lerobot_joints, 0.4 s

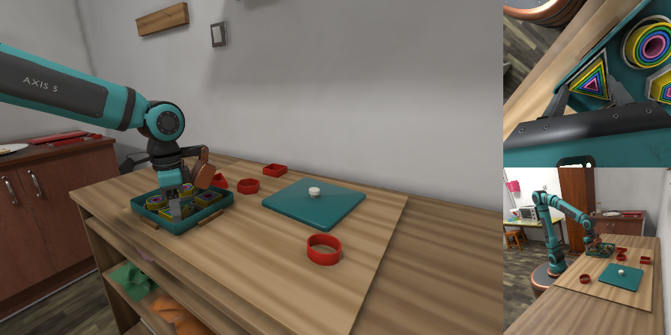R joints 4 -9 124 0 65 20, 531 -33 41, 0 -1 -100, 39 92 -1, 69. Base. Camera 304 -543 340, 65 68 -34, 71 -70 -5
{"j1.pos": 3.8, "j2.pos": -8.9, "j3.pos": 123.6, "j4.pos": -0.3, "j5.pos": 65.3, "j6.pos": 19.6, "grip.pos": 63, "forward.pos": 0.0, "left.pos": 0.0, "turn_left.pos": 0.0}

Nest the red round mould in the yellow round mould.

{"j1.pos": 4.3, "j2.pos": -9.7, "j3.pos": 121.1, "j4.pos": -0.3, "j5.pos": 68.6, "j6.pos": 19.0, "grip.pos": 63, "forward.pos": 0.1, "left.pos": 0.0, "turn_left.pos": 0.0}
